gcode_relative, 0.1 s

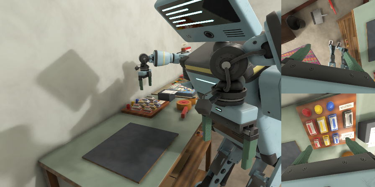R 177 -654 188, 0 1 -100, -81 -58 0, 110. L 345 260 267, 0 0 -100, 0 -100 0, 110. Base. Camera 645 541 539, -32 -90 -30, -93 36 -9

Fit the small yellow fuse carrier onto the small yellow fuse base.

T1 G91 G1 X2.3 Y-10.3 Z-1.9
